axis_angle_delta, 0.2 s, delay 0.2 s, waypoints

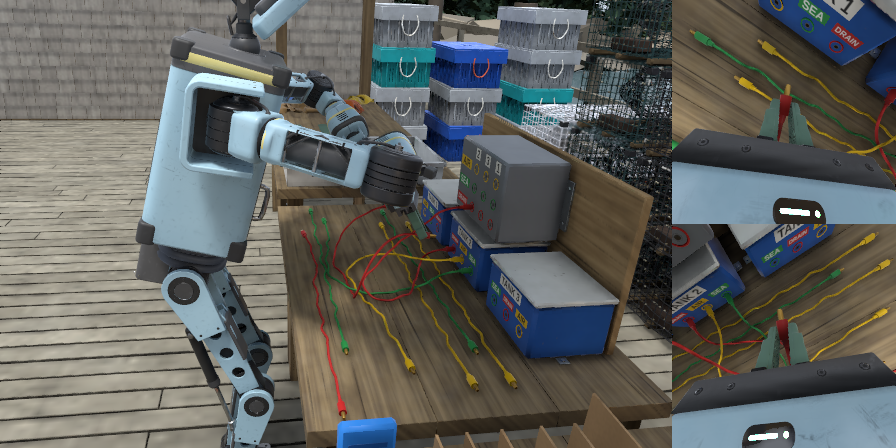R 466 -160 210, 46 -17 -87, -31 -95 2, 14. L 483 270 121, 46 18 -87, 36 -93 -1, 14. Base. Camera 72 -1358 738, 14 91 -38, 99 -14 3

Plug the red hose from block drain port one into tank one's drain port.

right position: 5.5 5.7 0.9; rotation: 0.01 0.01 1.00 16.0; gripper: 0.0
left position: 4.1 -1.6 -3.1; rotation: -0.02 -0.03 -1.00 15.6; gripper: 0.0
base: 0.0 0.0 0.0
